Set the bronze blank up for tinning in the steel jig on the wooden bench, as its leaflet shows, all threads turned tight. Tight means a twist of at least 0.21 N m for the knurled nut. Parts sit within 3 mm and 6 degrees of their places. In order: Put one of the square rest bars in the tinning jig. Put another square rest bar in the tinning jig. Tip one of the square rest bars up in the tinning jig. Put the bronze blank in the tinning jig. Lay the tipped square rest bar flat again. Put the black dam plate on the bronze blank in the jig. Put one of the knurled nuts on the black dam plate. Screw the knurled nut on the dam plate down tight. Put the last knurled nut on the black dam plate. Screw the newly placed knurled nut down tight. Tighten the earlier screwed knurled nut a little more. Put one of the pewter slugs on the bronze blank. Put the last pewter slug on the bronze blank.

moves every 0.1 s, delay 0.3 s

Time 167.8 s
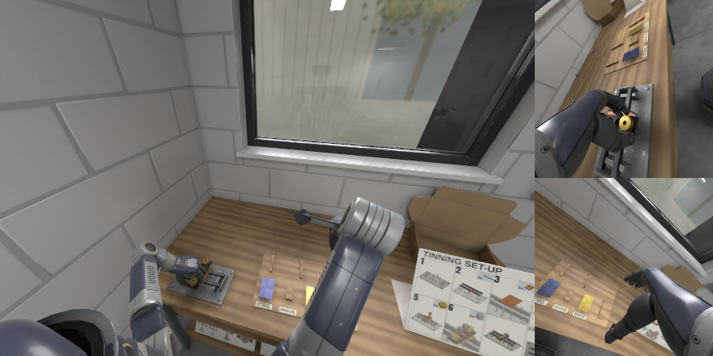C530 R543600328500600500531500595096t515488623i521606624m504606625r487607622l472604602e499600261 L424682353500600501416501446034t515478624i524429625m507429625r490459562l478460555e441636278

L502499499501451500500r500500502
L502499499501455500500r500500502l500500501
L502499500501458500500l500500501
L502499500501460500500
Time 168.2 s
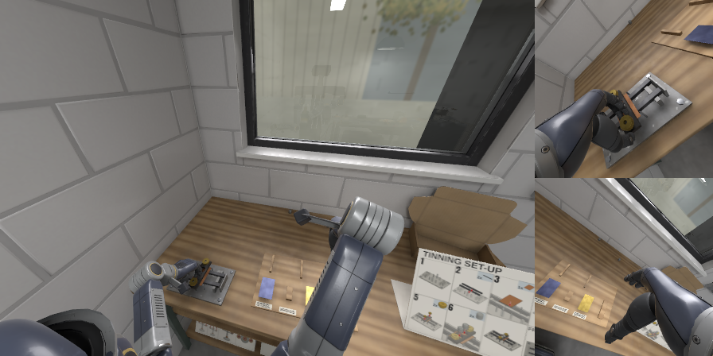C530 R543600328500600500531500595096t515488623i521606624m504606625r487607622l472604602e499600261 L424682353500600501481501402034t515478624i524429625m507429625r490459565l479462558e453641260

L502500500500461500500l500499501
L503500500500461500500
L502500500500460500500
L501499500500458500500
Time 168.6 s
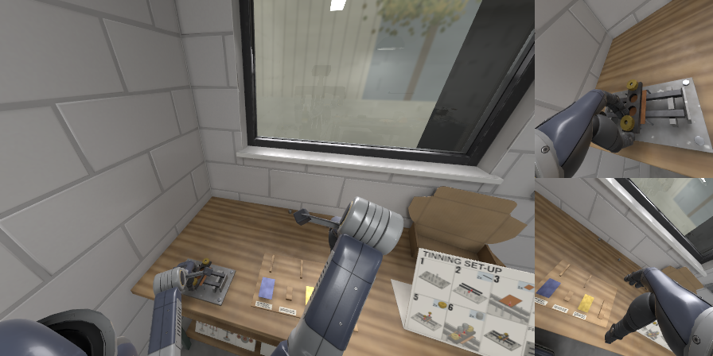C530 R543600328500600500531500595096t515488623i521606624m504606625r487607622l472604602e499600261 L424682353499600502535502406034t515478624i524429625m507429625r490459566l479462559e455641254

L501499501500453500500
L501500500500447500500
L501499500500445500500
L501499500500445499500e500486556
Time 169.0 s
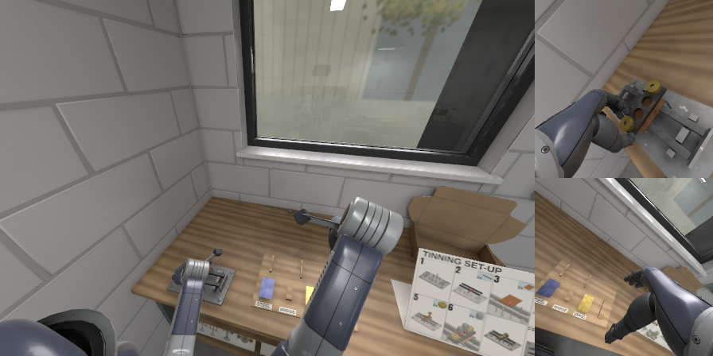C530 R543600328500600500531500595096t515488623i521606624m504606625r487607622l472604602e499600261 L424682353499600501589502454034t515478624i524429625m507429625r490459566l478461560e453641261

L501499499500445499500
L500499498499444499500
L501499499499444498500
L502498499500445498500
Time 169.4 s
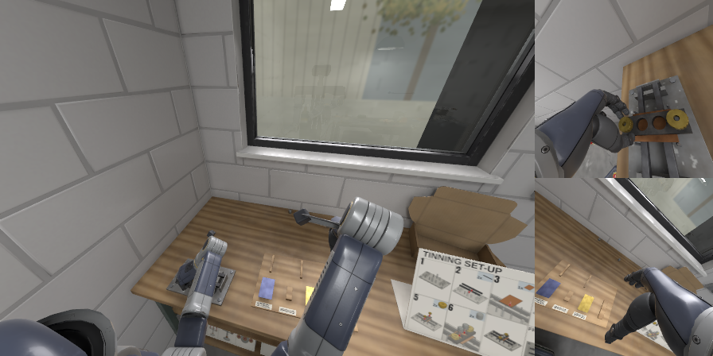C530 R543600328500600500531500595096t515488623i521606624m504606625r487607622l472604602e499600261 L424682353498600502597502525034t515478624i524429625m507429625r490459566l478461560e454638278

L501498498500446499500
L501498498500448499500
L501498499500457499500
L501498498500469500500
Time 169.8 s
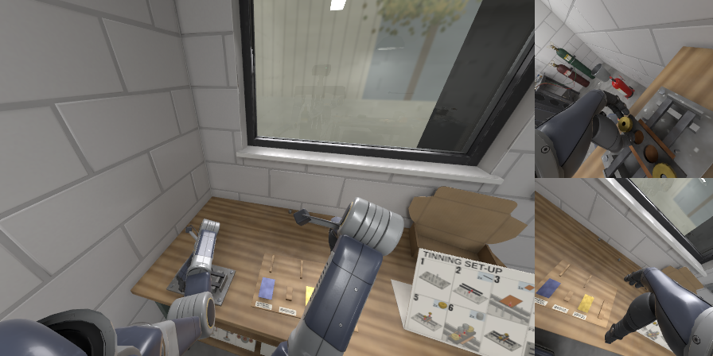C530 R543600328500600500531500595096t515488623i521606624m504606625r487607622l472604602e499600261 L424682353499600500535501594034t515478624i524429625m507429625r490459566l478461560e454623304

L500498498500483500500
hold
hold
hold
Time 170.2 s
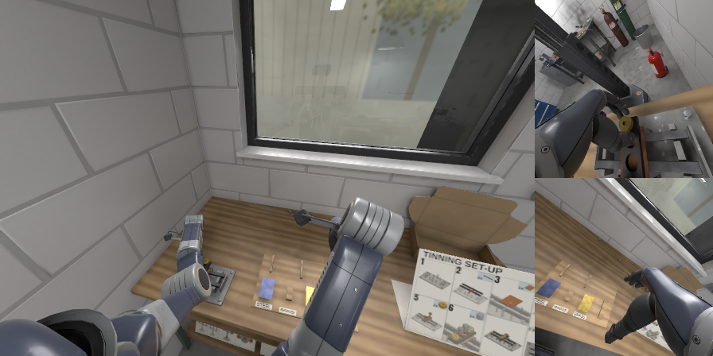C530 R543600327500600500531500595096t515488623i521606624m504606625r487607622l472604602e499600261 L424682353500600499487501599034t515478624i524429625m507429625r490459566l478461560e449615312

L501500498500502500500t500495500i500505500m499504500
hold
L501500498500503500500t500495500i500505500m500504500
L501499498500505500500t500496500i500505500m500504500
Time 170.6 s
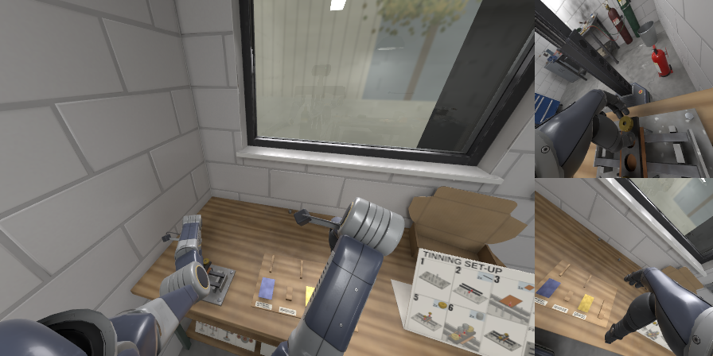C530 R543600327500600500531500595096t515488623i521606624m504606625r487607622l472604602e499600261 L424682353500600499488501599033t515477624i524430625m507430625r490459566l478461560e449615312

L501499498500514500500t500501500i500505500m500501500
L501499498500525500500t500498500i500501500
L501499499501538500500t500493498i499502499m500501499r500500499l500500499
L501499499501549501500t500487497i499504499m500504499r500500497l501500497
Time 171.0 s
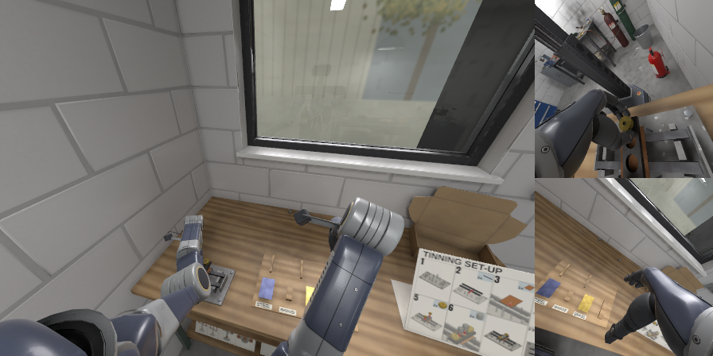C530 R543600328500600500531500595096t515488623i521606624m504606625r487607622l472604602e499600261 L424682353500600499499501600025t515474625i524435626m506434625r490459566l478461560e450617311

L501499498500555501500t500489497i499504498
L501499498499556501500t500489497i499505498m500505498r500500497
L501499498500555501500r500500497l501500498
L501499498500555500500t499490497l501500498
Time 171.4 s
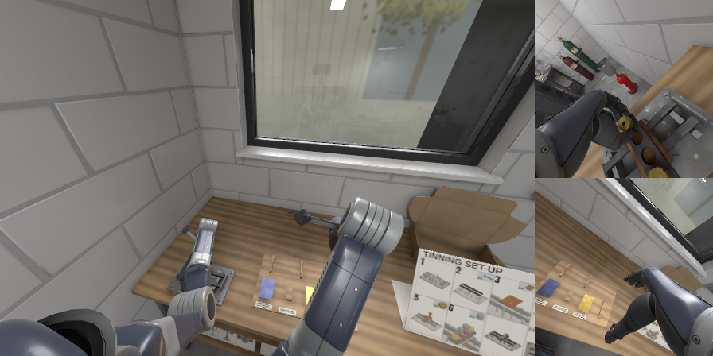C530 R543600327500600500531500595096t515488623i521606624m504606625r487607622l472604602e499600260 L424682353499600500564501577023t516472624i524435626m506434625r490459564l479461557e455628297

L500499498500556500500m500504499r500500497l500500498
L500499498500556501500t498490498r500500497l500500498
L500499497501554501500
L500499498501552500500r500499497l500499498
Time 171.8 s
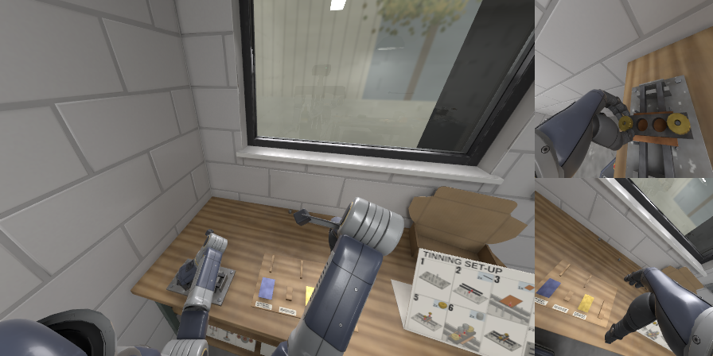C530 R543600327500600500531500595096t515488623i521606624m504606625r487607622l472604602e499600261 L425682353499600500600501503023t517472624i523435625m506434625r490460561l479461555e453638275

L499499498501547500500
L499499498501542501500
L499499498501540501500t498491497m500505498r499499499l500499499
L499499498501539500500
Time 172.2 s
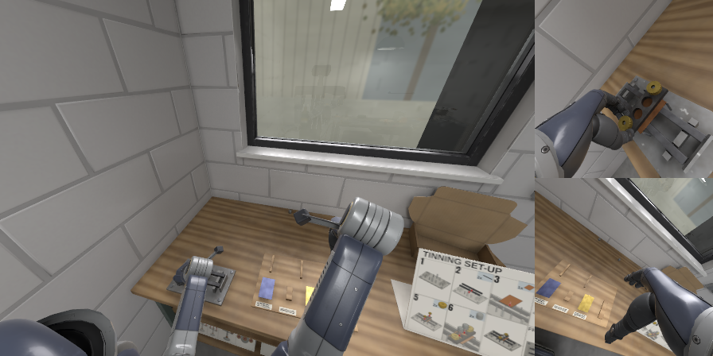C530 R543600328500600500531500595096t515488623i521606624m504606625r487607622l472604602e499600261 L425682353499600500572501431023t516471624i524434625m506433625r490459558l479460552e454641256

L498499498500539499500
L498499499500540499500t498492498m500506498r500499499l500499499
L498499499501542500500
L498499499501544500500
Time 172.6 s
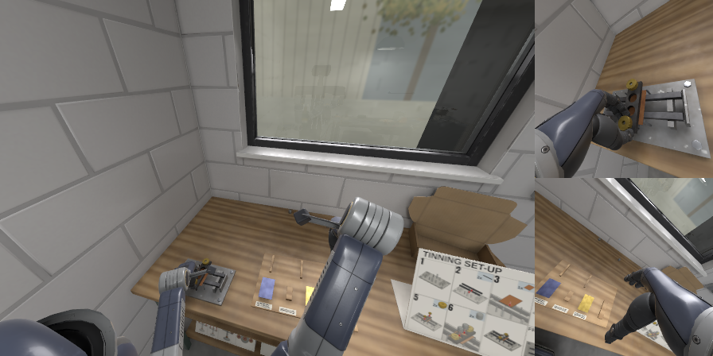C530 R543600328500600500531500595096t515488623i521606624m504606625r487607622l472604602e499600261 L425682353499600501527501404023t515471624i524434625m506433625r490458557l478459552e455641253

L498499499500548499500
L499499500500552499500
L499498500500546499500
L499498499500536499500
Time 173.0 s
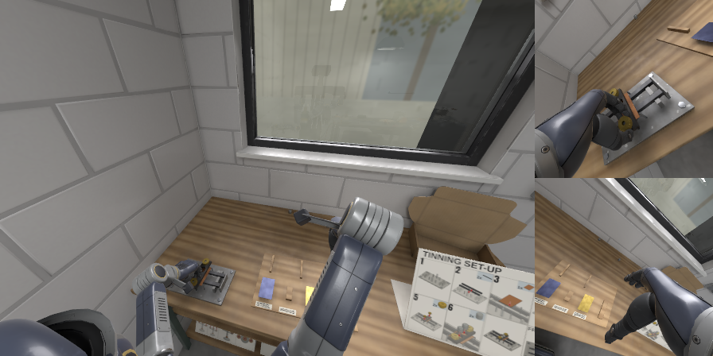C530 R543600328500600500531500595096t515488623i521606624m504606625r487607622l472604602e499600261 L425682353499600501461501408023t515472624i523435625m506433625r490457556l478458551e452641262

L499498499500521499500
hold
hold
L499498499500500500500
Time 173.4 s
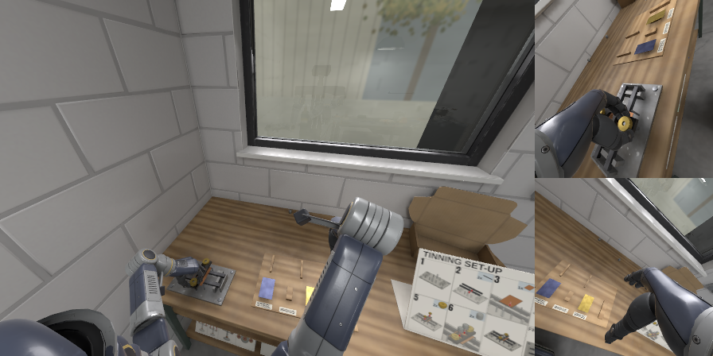C530 R543600328500600500531500595096t515488623i521606624m504606625r487607622l472604602e499600261 L425682352501600501414501450023t515472624i523435625m506434625r490457556l478458551e441636279

hold
L500498500500501500500
L500499500500512500500e488494510
L500499500500527500500
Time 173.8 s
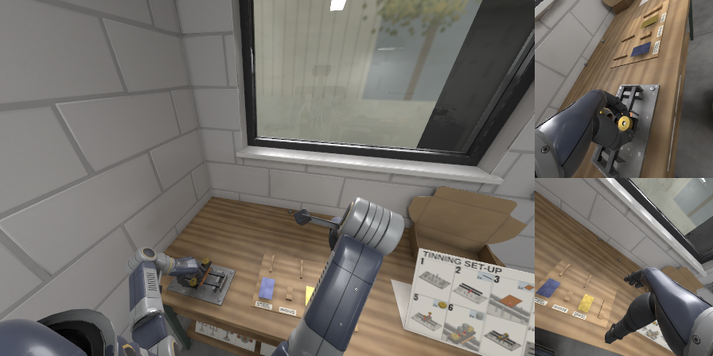C530 R543600328500600500531500595096t515488623i521606624m504606625r487607622l472604602e499600261 L425682353501600501413501451023t515472624i523435625m506434625r490457556l478458551e441636279

L500498500500531500500
L500498499500527500500
L500498499500517500500
L501498499500507500500
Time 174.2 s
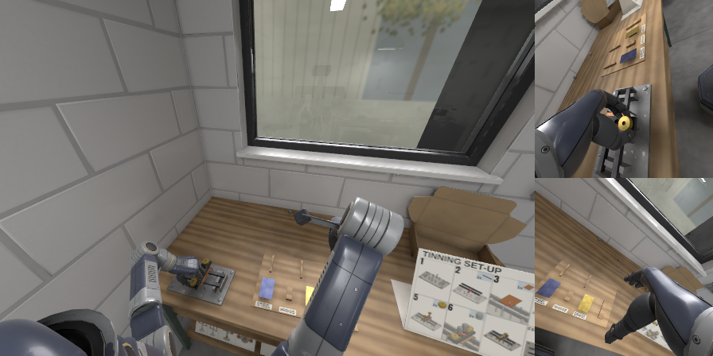C530 R543600328500600500531500595096t515488623i521606624m504606625r487607622l472604602e499600261 L425682353501600501403501475023t515472624i523435625m506434625r490457556l478458551e437633284

hold
hold
hold
hold
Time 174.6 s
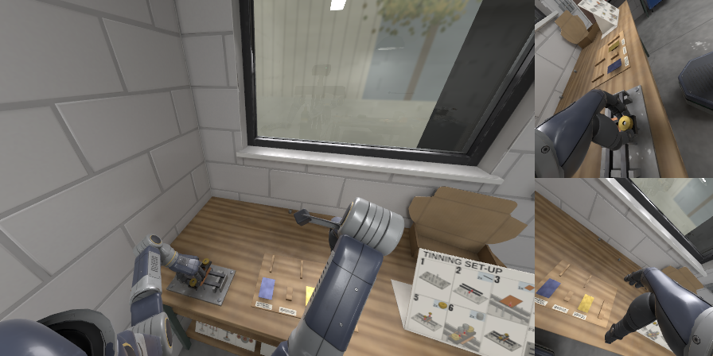C530 R543600328500600500531500595096t515488623i521606624m504606625r487607622l472604602e499600261 L424682353501600500400501495023t515472624i523434625m506434625r490457556l478458551e433630289

hold
L502498499
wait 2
L501498499500516500500
L501498500500531500500t498490497i500504499
L501498500500531500500
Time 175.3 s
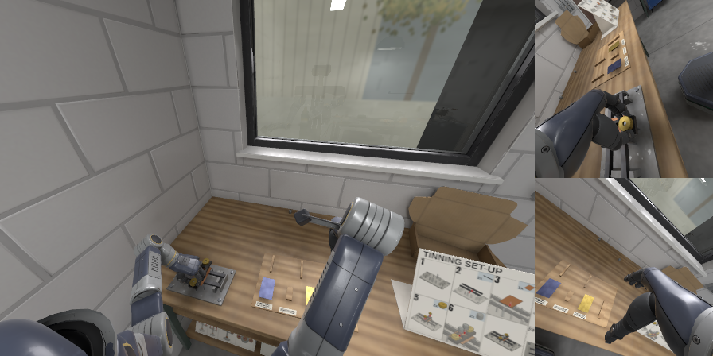C530 R543600328500600500531500595096t515488623i521606624m504606625r487607622l472604602e499600261 L425682353501600500400501495023t515472624i523435625m506434625r490457556l478458551e433630289

L501498499500525500500
L501498499500515500500
hold
L501498498
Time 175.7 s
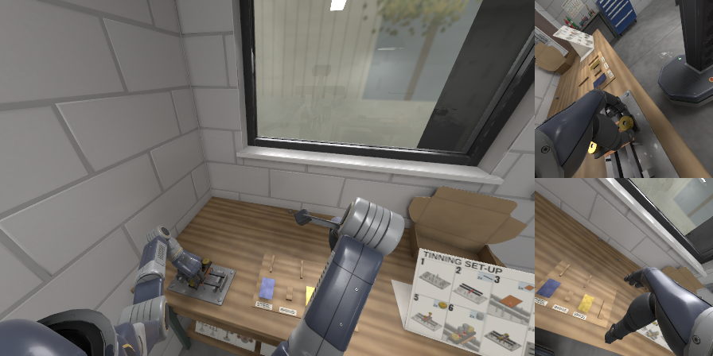C530 R543600328500600500531500595096t515488623i521606624m504606625r487607622l472604602e499600261 L425682353501600499407501537023t516472624i524434625m506435625r490457556l478458551e429623297

hold
Lt497487496i499507498m500505498
Lt498477492i498511497m500509496r500500501l501501501
L502499498500502500500t499471489i498514496m500512495
L502498498500511500500i498514496r500499500
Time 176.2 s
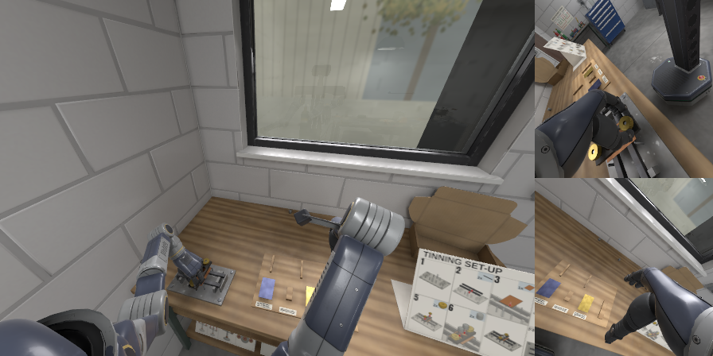C530 R543600327500600500531500595096t515488623i521606624m504606625r487607622l472604602e499600261 L425682353501600499409501541023t516472624i524434625m506435625r490457556l478458551e429622298

L502498499500518500500t500471489i498515496m500513495l500499499
L501498499500514500500i498514496
hold
hold
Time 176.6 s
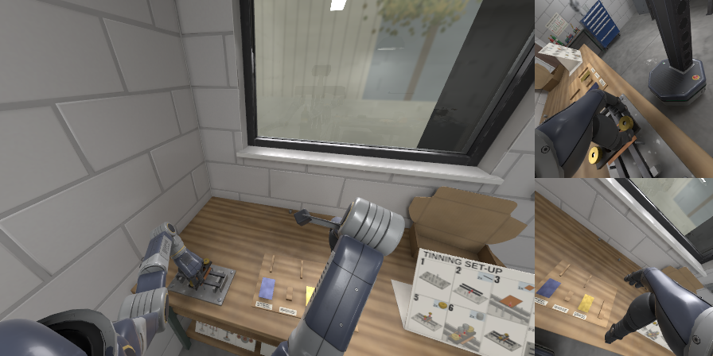C530 R544600328500600500531500595096t515488623i521606624m504606625r487607622l472604602e500600261 L425682353501600499413501550021t515471624i524435625m506435624r490457557l479459552e429621300

hold
L502499498501510500500t500473490m500512495
L502499499501519500500
L501498499500514501500
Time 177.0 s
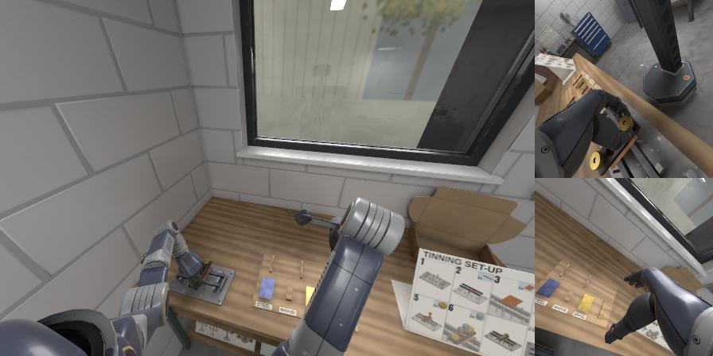C530 R543600327500600500531500595096t515488623i521606624m504606625r487607622l472604602e499600261 L425682353501600499418501557021t515471624i524435625m506435625r490457556l478458551e428619302

hold
L501499498500501500500
Lt498474490i498513495m500511495
L501498498500503500500
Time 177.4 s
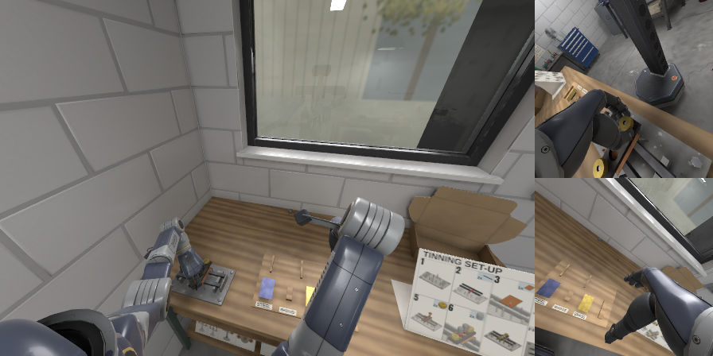C530 R543600328500600500531500595096t515488623i521606624m504606625r487607622l472604602e499600261 L425682353500600499429501570021t516471624i524435625m506436625r490457556l478458551e429617305

L501498499500511500500
L501499499500518500500
L501498498500513500500t499472489i497514496
L501498498500505500500
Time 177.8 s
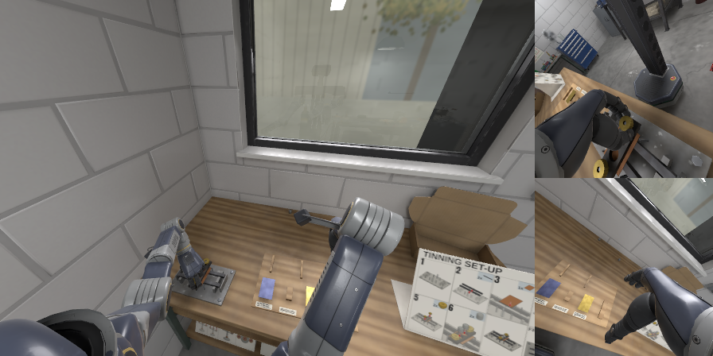C530 R543600328500600500531500595096t515488623i521606624m504606625r487607622l472604602e499600261 L425682353501600499434501575021t516471624i525435625m506435625r490457556l478458551e429616306

hold
Lt497471489i498516495m500512495
hold
hold
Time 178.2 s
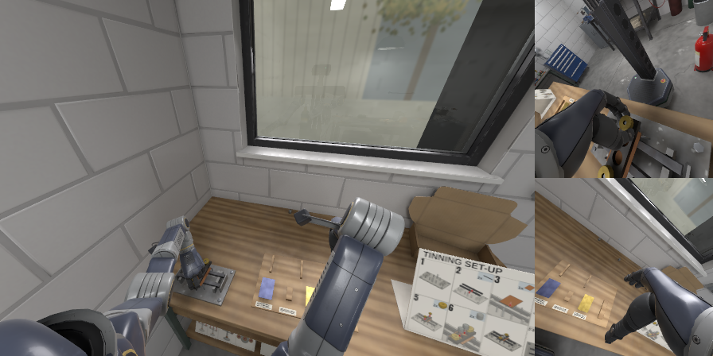C530 R543600327500600500531500595096t515488623i521606624m504606625r487607622l472604602e499600261 L425682353501600499443501582021t517471624i524435625m506435625r490457556l478458551e430614307

hold
L501499497t497472489i497515495m500511495
hold
Lt496473489
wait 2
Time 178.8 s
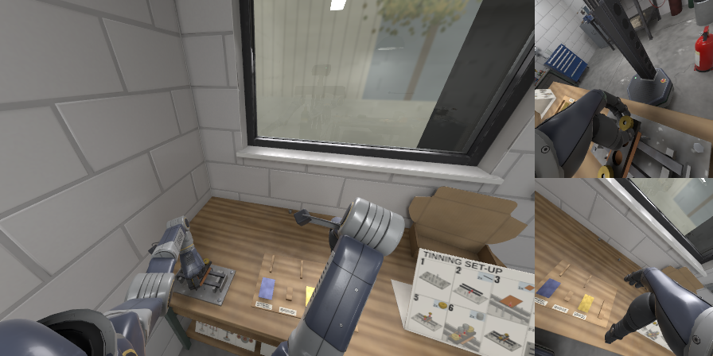C530 R543600327500600500531500595096t515488623i521606624m504606625r487607622l472604602e499600261 L425682353501600499443501582021t516471624i524435625m506436624r490457556l478458551e430615307

L501498497500500501500t498486496i499507498m500506498
L500498497500496501500t501500500i500499500m500500501
L500498497500487500500t500501500i500498500m500498500
L499498497501476500500t500502500i500497500m500497500
L499498497501464500500t500502499i500496500m500496499
L500499498501455500500t500504500i500496500m500495500r500501502l500501501
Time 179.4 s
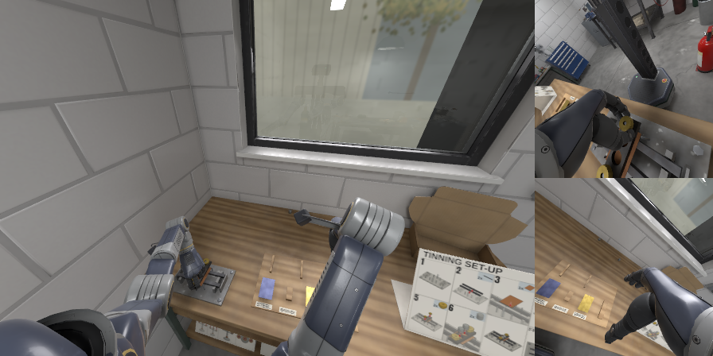C530 R543600327500600500531500595096t515488623i521606624m504606625r487607622l472604602e499600260 L425682353500600499435501576025t516474624i524434625m506434625r490457556l478458551e429616305

L501499498501452500500r500502506l501503503
L501499498500451499500t499502501m500498501r500501504l500502504
L501499499500451499500t499501500r500503504l501502506
L501499499500451500500r500502504
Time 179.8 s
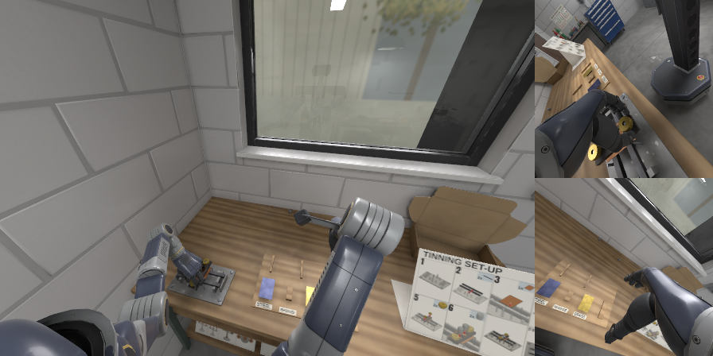C530 R543600327500600500531500595096t515488623i521606624m504606625r487607622l472604602e499600261 L424682353500600500405500532032t516476624i524430625m506430625r490457557l478458551e429622298

L501499498501451500500r500501505l501500504
L501499498501451500500l500500502
L501499498500451500500l500500502
L501499499500451500500
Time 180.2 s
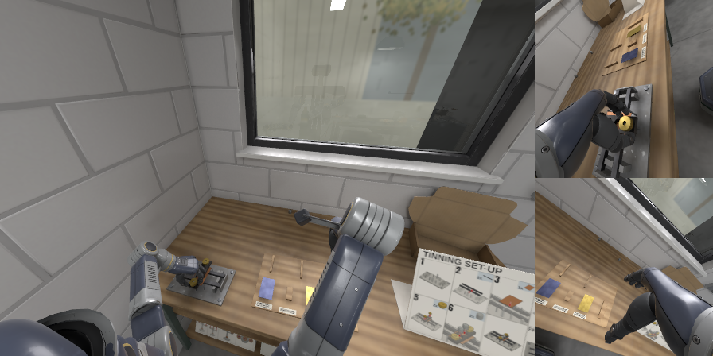C530 R543600328500600500531500595096t515488623i521606624m504606625r487607622l472604602e499600261 L425682353501600501414501450034t515478624i524429625m506429626r490460564l479461558e441636279

L501499499501452500500
L502500499501453500500
L502500499501456500500
L502499500500459500500
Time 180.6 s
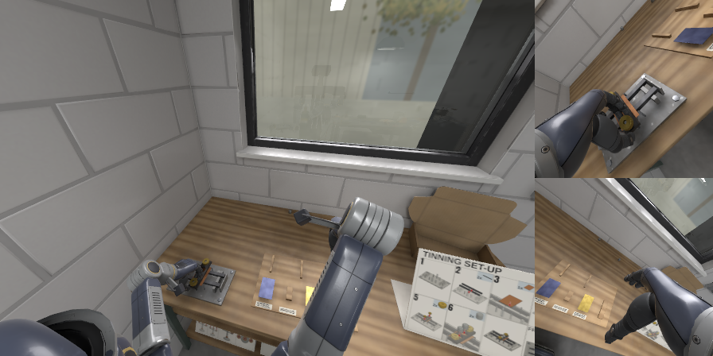C530 R543600328500600500531500595096t515488623i521606624m504606625r487607622l472604602e499600261 L424682352500600501472501404034t515478624i524429625m506429626r490460566l479461560e452641262

L502499500500463500500
L501500500500468500500
L501500500500477500500
L501499500500489501500
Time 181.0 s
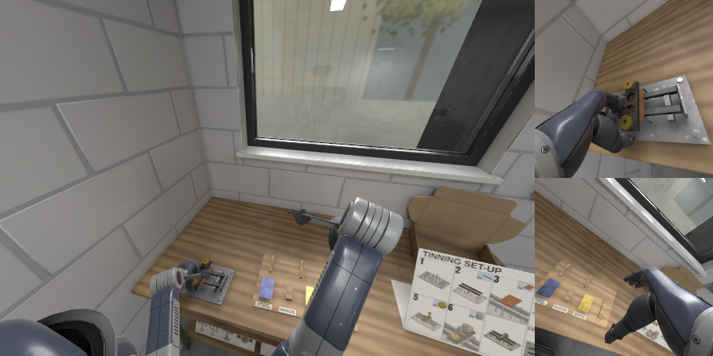C530 R543600328500600500531500595096t515488623i521606624m504606625r487607622l472604602e499600261 L424682353500600501534501406034t515478624i524429625m506429626r490460566l479461560e455641253

hold
hold
hold
hold
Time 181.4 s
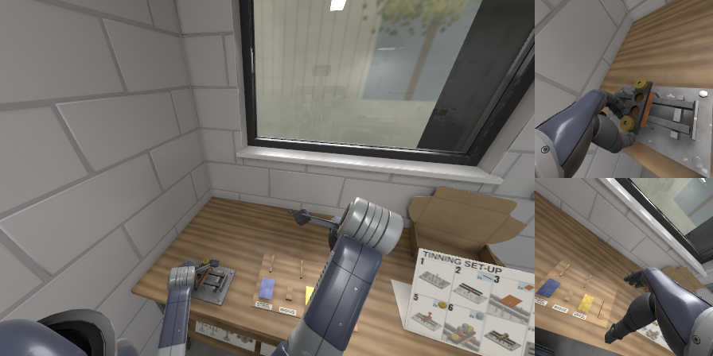C530 R543600328500600500531500595096t515488623i521606624m504606625r487607622l472604602e499600261 L424682353499600501553502415034t515478624i524429625m506429626r490460566l479461560e455641253

hold
L501500500
hold
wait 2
L501499498501501500500t500496500i500505500m500505500
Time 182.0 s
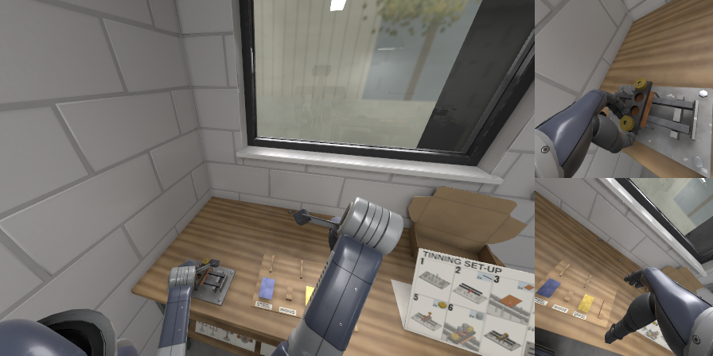C530 R543600328500600500531500595096t515488623i521606624m504606625r487607622l472604602e499600261 L424682353499600501553501415034t515478624i524429625m506429626r490460566l479461560e455641254

L501499498501502499500
L501499499500502499500t500496500i500505500m500506500
L501499499500505500500t500496500m500506500
L501499499500514500500i499500500m500501499
L501499498500523500500t500499500i500502500m500502499
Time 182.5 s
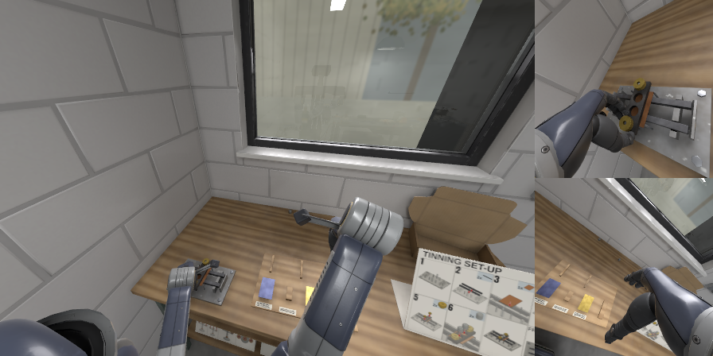C530 R543600328500600500531500595096t515488623i521606624m504606625r487607622l472604602e499600261 L425682353499600501551502414027t515475624i524433625m506433626r490460566l479461560e455641253

L501499498500531500500t500495499i499504499m500503498r500500498l500500499
L500499499500536500500t500494498i500506498m500505498r500500497l501500497
L501500499501539500500t500493498
L502499498501540500500t499494499i500504499r500500497l501499497
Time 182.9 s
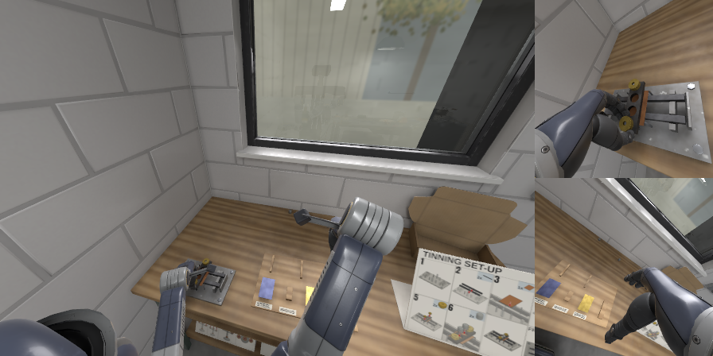C530 R543600328500600500531500595096t515488623i521606624m504606625r487607622l472604602e499600261 L425682353500600501527501404025t516473624i524433626m506434626r490460566l479461560e455641254

L500498498501534501500t498493499r500500497l501500497
L500499499500526500500m500505499
L500499499500515500500t497494498m500504499r500500497l500500498
L501499498t497493498l500500498
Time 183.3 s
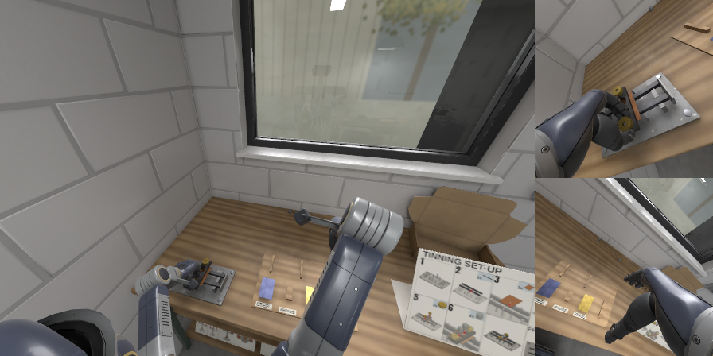C530 R543600328500600500531500595096t515488623i521606624m504606625r487607622l472604602e499600261 L425682353501600502470502404023t517473624i524435625m506434625r490460562l479460556e452640263

Lt496491497i499504499r500499497l500500498
Lm501505498l500499498
L500499499500502500500r500499498
L500499499500514500500
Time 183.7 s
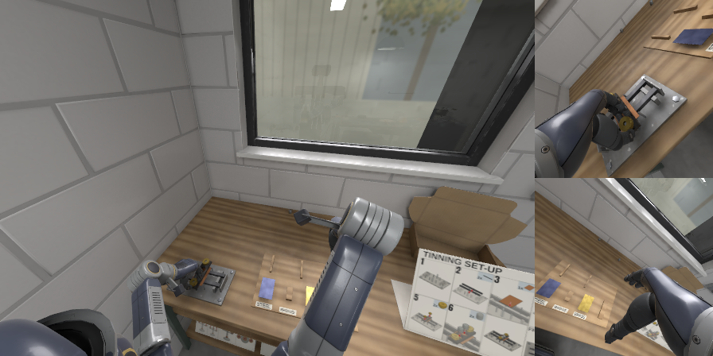C530 R543600328500600500531500595096t515488623i521606624m504606625r487607622l472604602e499600261 L425682353501600502453502412023t517473624i524435625m506435625r490460559l479461554e450640266

L500499499500528501500r499499499l500499499e482495522
L499499499500531501500
L499499499500527500500
L500499499500516500500t495491498r500499499l500499499
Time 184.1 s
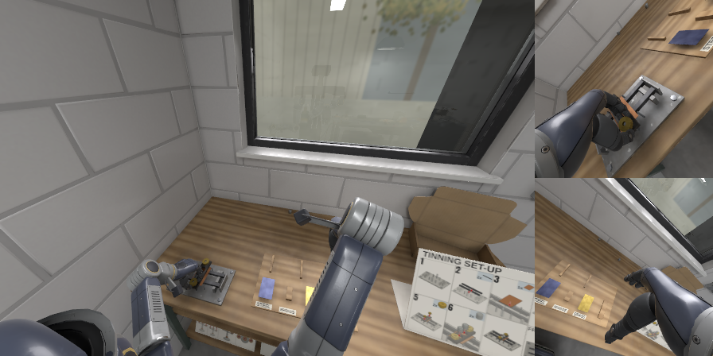C530 R543600328500600500531500595096t515488623i521606624m504606625r487607622l472604602e499600261 L425682353501600502441502419023t517472624i523436625m506434625r490459557l479460552e446639271

L501498498500506500500
hold
hold
L501499498t497489497i500506499m500506498l500500501
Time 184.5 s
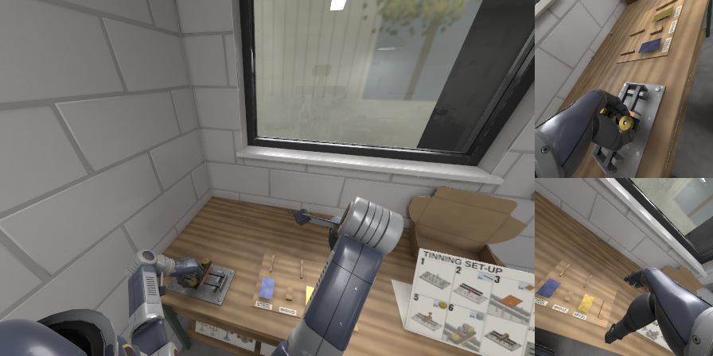C530 R543600328500600500531500595096t515488623i521606624m504606625r487607622l472604602e499600261 L425682353501600501418502442023t517472624i524434625m506435625r490458556l478458551e442637276

Lt498480493i499511497m500511496r500500501
L501499499500501500500t500472490i498514496m499515494
L501499499500509500500r500499500
L501499499500518500500t499471489i498515495m499516493
L501499498500514500500m500515494
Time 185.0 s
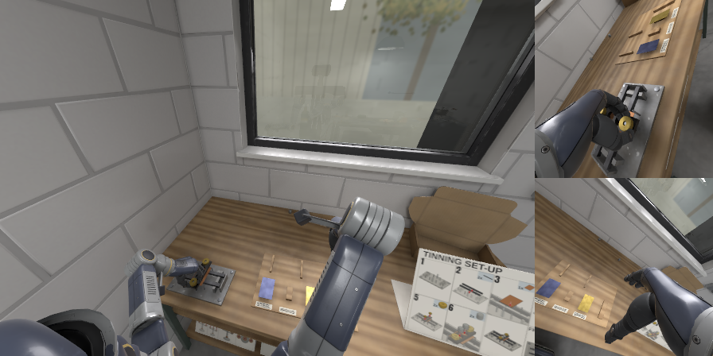C530 R543600328500600500531500595096t515488623i521606624m504606625r487607622l472604602e499600261 L425682353501600501418502443022t516472624i524435625m506435625r490458557l478458551e442637277

L501499498500506500500l501500499
hold
Lt496473489i497512496
Lt496474490m501514494
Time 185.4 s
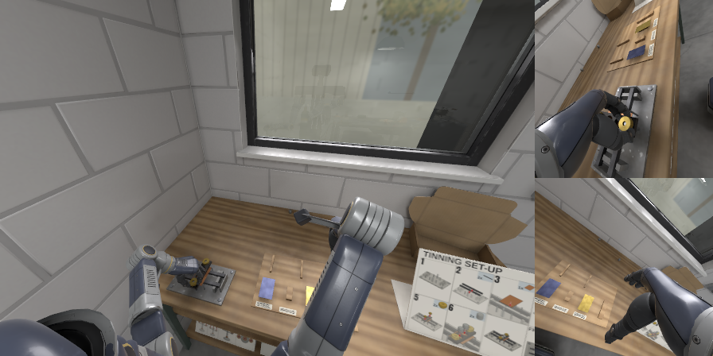C530 R543600328500600500531500595096t515488623i521606624m504606625r487607622l472604602e499600261 L425682353502600501409502458020t518471624i524437625m505436625r490457556l478458551e439635281

L500499499500507500500
L500499500500513500500t495475491
L500499500500510501500
Lt493476491i499511497m501513495
hold
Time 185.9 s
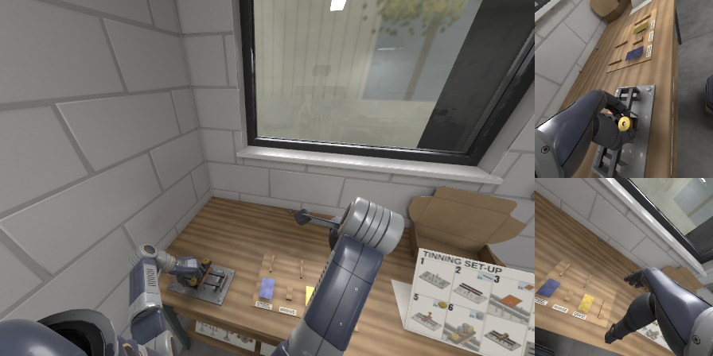C530 R543600328500600500531500595096t515488623i521606624m504606625r487607622l472604602e499600261 L425682353502600501406502465020t518471624i523436625m505436625r490457556l478458551e437633283

Lt492476491
L500499499501501500500t492477492
L501499499500506500500t491478492i499510497m499513495
L501499499500511500500
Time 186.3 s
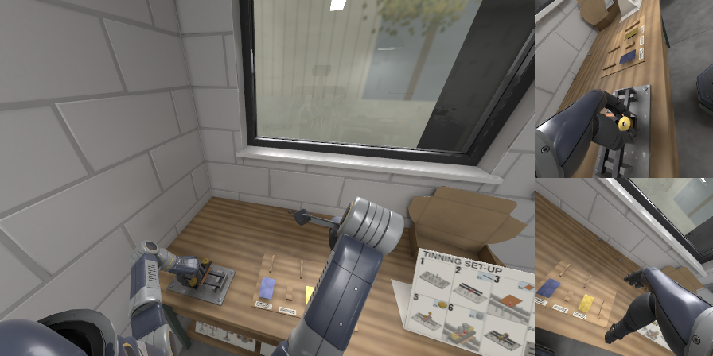C530 R543600328500600500531500595096t515488623i521606624m504606625r487607622l472604602e499600261 L425682353501600501405501470021t519471624i524436625m506435625r490457556l478458551e437633284

L500499500500509500500i499509497m500512495
Lt490479492i498508497
Lt490478492i498509497m501513494
hold
